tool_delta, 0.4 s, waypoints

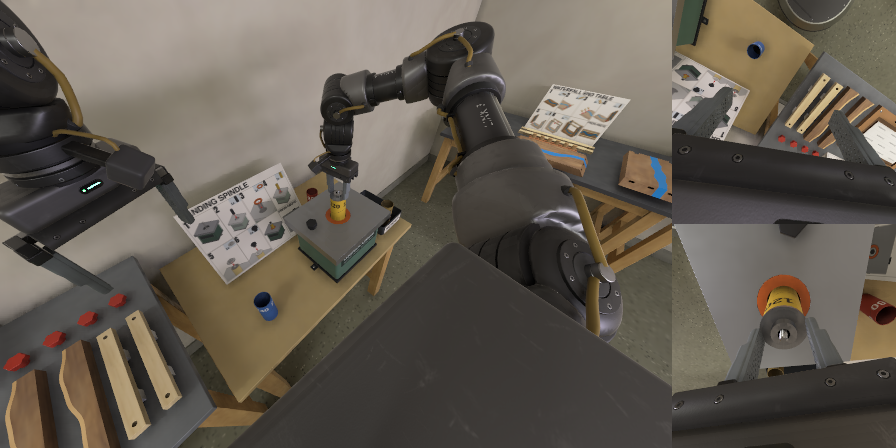R 7 476 559, 0 100 0, -80 0 60, 48. L -250 240 174, 0 100 0, -43 0 -91, 110. Base. Camera 783, 0 75 66, 100 0 0

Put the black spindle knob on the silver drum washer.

R506502477500500500500 L500500500 B500500500
